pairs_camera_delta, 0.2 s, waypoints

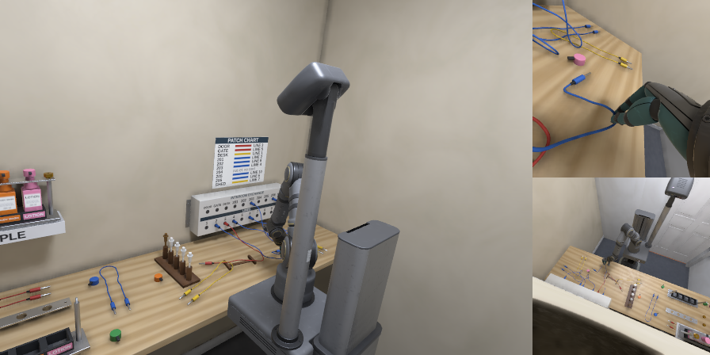R 78 364 1428, -24 85 47, 87 -3 50, 0, tips 12 35 105, 14 44 106, 6 37 54. Base. Camera 777, 11 -96 -26

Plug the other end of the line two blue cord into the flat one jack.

position x=+0 y=+0 z=+0 grip=+14 thumb thumb_x=+1 thumb_y=-15 thumb_z=-1 index index_x=-1 index_y=+15 index_z=+0 middle middle_x=+0 middle_y=+0 middle_z=+7 | base forward=+0 left=+0 turn_left=+0.0
